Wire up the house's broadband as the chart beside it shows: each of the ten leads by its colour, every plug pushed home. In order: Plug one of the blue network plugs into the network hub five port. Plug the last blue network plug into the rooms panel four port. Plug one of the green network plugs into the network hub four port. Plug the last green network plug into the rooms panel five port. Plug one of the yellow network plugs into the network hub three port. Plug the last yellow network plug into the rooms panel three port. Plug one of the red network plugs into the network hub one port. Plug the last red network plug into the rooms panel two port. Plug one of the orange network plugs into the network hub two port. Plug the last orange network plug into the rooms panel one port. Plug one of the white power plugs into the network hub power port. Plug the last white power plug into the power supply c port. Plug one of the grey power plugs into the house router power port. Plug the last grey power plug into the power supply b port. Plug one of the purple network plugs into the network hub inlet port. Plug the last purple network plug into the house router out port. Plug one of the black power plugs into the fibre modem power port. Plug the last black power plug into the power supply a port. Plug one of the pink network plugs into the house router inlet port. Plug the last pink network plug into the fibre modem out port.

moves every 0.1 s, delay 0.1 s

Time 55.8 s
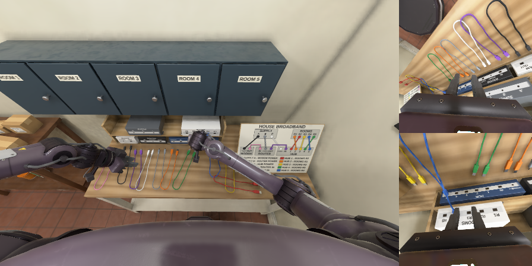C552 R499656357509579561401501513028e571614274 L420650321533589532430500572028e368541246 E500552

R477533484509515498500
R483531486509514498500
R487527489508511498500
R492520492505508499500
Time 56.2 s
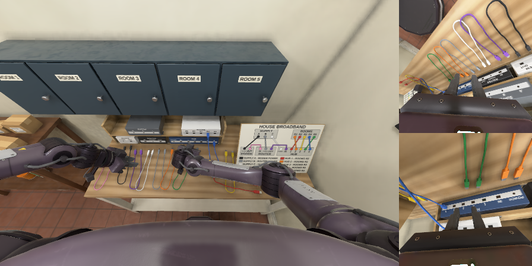C552 R489671350526569567407501536028e557608285 L420650321533589532430500572028e368541246 E500552

R496512494503505499500
R499505497
R500501498
hold
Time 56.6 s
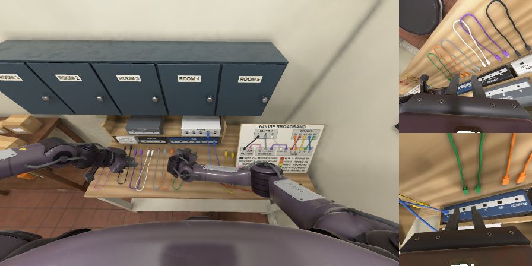C552 R488675350530567568409500540028e552608285 L420650321533589532430500572028e368541246 E500552

hold
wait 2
R503512505500498501500
R504523511500496501500
R505526511501496500500e492502497
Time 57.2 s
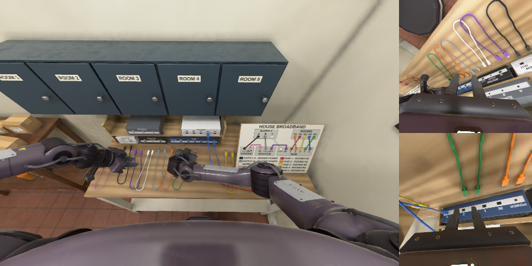C552 R488677350529567568408500539028e552608284 L420650321533589532430500572028e368541246 E500552

R503523508501497500500e491501498
R503519505500498500500
R501515501
R501510499
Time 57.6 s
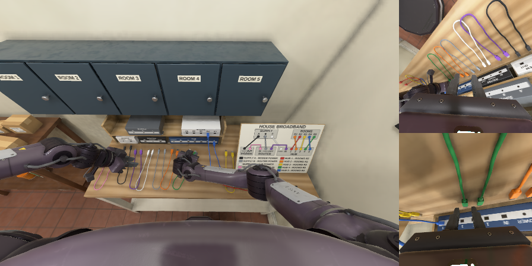C552 R489687354526567570406500535028e548609283 L420650321533589532430500572028e368541246 E500552

R501506499
R501503499
hold
hold
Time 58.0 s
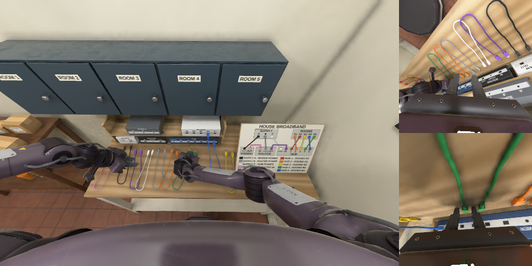C552 R489691355526567570406500535028e546610282 L420650321533589532430500572028e368541246 E500552

R501499499500500500472
hold
hold
hold
hold
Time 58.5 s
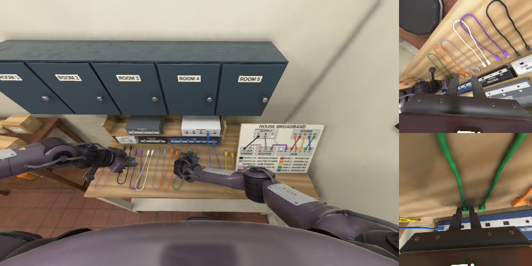C552 R489691355526567570406500535014e546610282 L420650321533589532430500572028e368541246 E500552

hold
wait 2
R502483499
R503467499500499501500
R506459500500498501500
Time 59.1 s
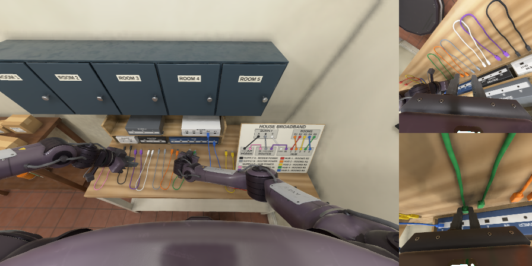C552 R490686354525567570406500534014e548610283 L420650321533589532430500572028e369541246 E500552

R510457501501497500500
R513455502501496499500
R516453502500495499500
R521454502500494500500
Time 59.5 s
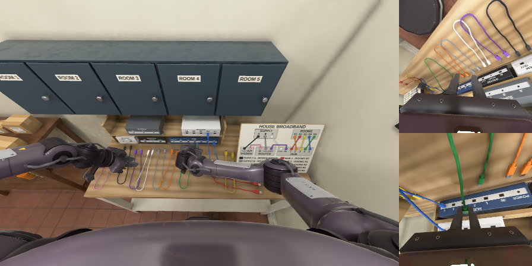C552 R494668355521567571404500529014e562606287 L420650321533589532430500572028e368541246 E500552

R525457503501492500500
R529464503501490500500
R532473503501489500500
R531488503501490500500e537494483
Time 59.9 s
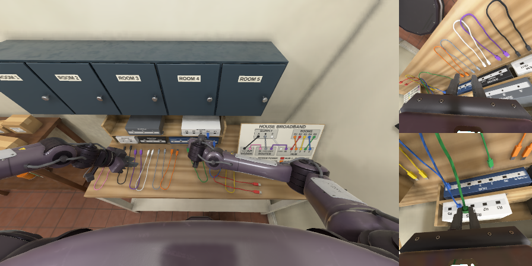C552 R506649356510566574401500514014e585602282 L420650321533589532430500572028e368541246 E500552

R527503503500491500500e529493485
R521519503500493500500e519494490
R515531502500495500500
R508537500
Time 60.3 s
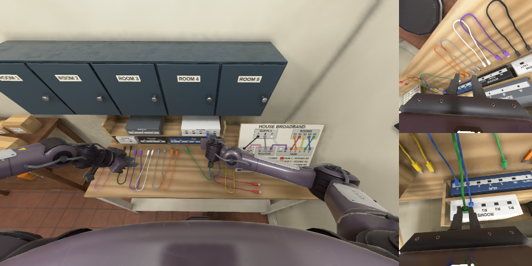C552 R515657358502566575400500503014e593599278 L420650321533589532430500572028e368541246 E500552

R503537500500499500500
R499535500
R497533501
R495529503
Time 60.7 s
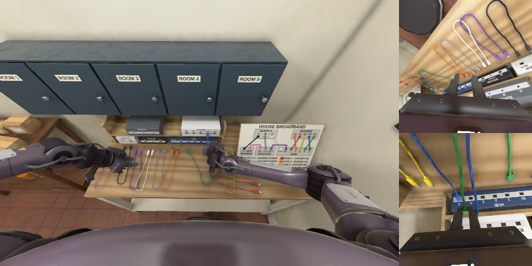C552 R516671359501566575400500502014e591601279 L420650321533589532430500572028e368541246 E500552

R493524504e482507506
R492518505
R493512506
R495507505
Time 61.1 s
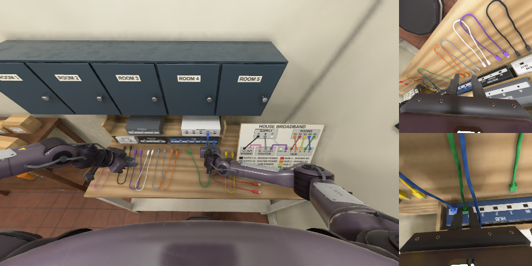C552 R512681361501566575400500502014e583604281 L420650321533589532430500572028e368541246 E500552

R498503503
hold
R501500500
hold
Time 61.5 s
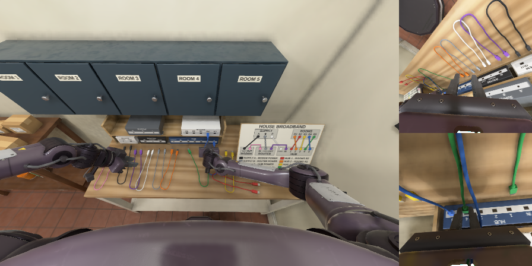C552 R511682363501566575400500502014e580605281 L420650321533589532430500572028e368541246 E500552

hold
R501499503
R501499506
R501499507
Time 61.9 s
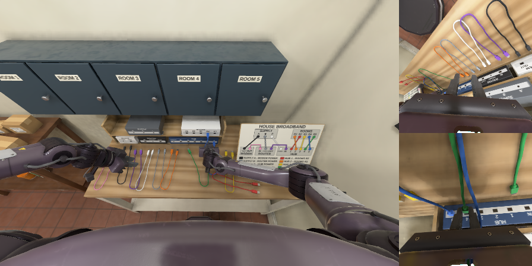C552 R511682364501566575400500502014e580605281 L420650321533589532430500572028e368541246 E500552

R500499507500499500500
R500499508
R501499508
R501499509
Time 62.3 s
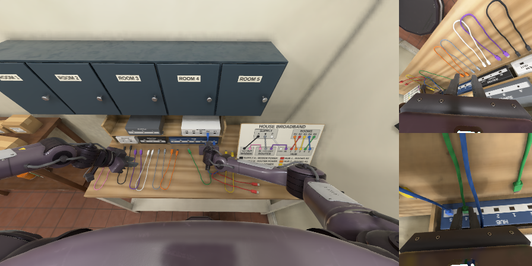C552 R511682367501566575400500501014e579605282 L420650321533589532430500572028e368541246 E500552

R501499510
R502499511
R502499511
hold
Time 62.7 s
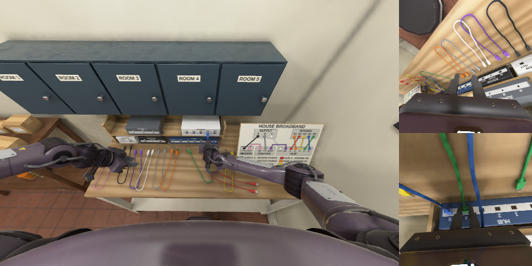C552 R511682370501567574400500501014e578605283 L420650321533589532430500572028e368541247 E500552

hold
R502499507
R502499505
hold
hold
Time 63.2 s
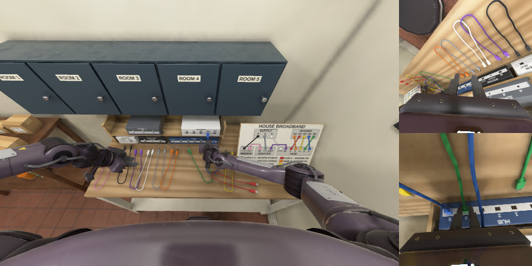C552 R511682370501567574400500501014e578605283 L420650321533589532430500572028e368541247 E500552

hold
R501499502
R501499499500500500514
R501499498500500500511
hold
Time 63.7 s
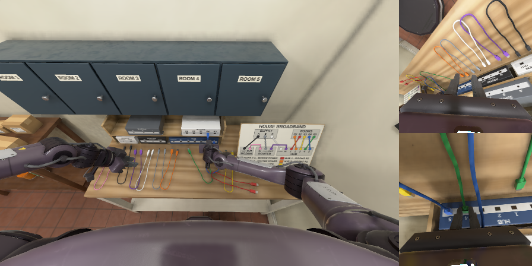C552 R511682369501567574400500501014e578605282 L420650321533589532430500572028e368541246 E500552

hold
hold
hold
hold
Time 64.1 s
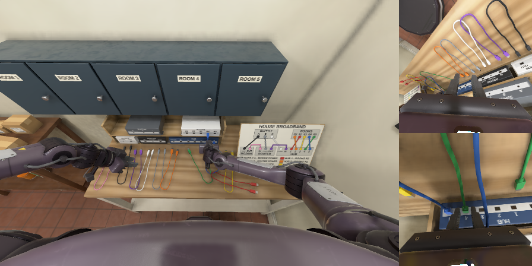C552 R511682369501567574400500501025e578605282 L420650321533589532430500572028e368541246 E500552

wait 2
R500488488
R500476476e518493498
R501469475
R501466480
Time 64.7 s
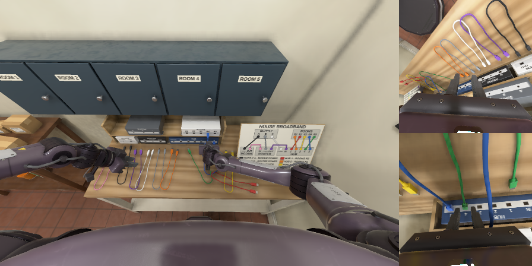C552 R511677363501567574400500501025e583604281 L420650321533589532430500572028e368541246 E500552

R500464484
R499462487
R496463490500499500500
R492466492500498500503
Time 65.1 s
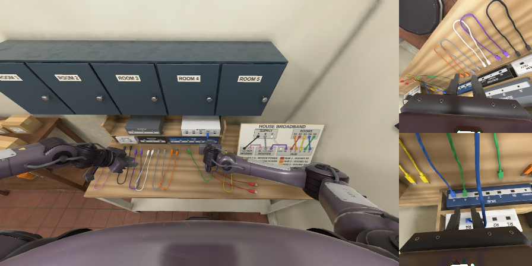C552 R511662356501567574400500501025e590601279 L420650321533589532430500572028e368541246 E500552

R485477494499497500500
R477490497497494500500e486510500
R469506499495490500500e478514500
R464519499493487500500e474516499
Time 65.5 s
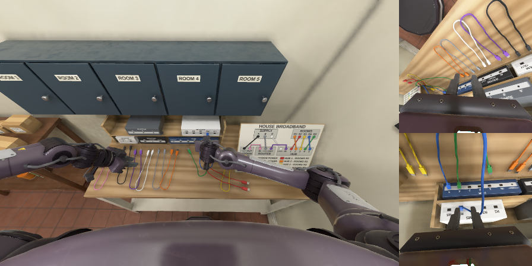C552 R504653354497569572400501495027e588603278 L419650321533589532430500572028e368541246 E500552

R465529498492485499500
R469534498492484499500
R474534497493484499500
R480531496493486499500
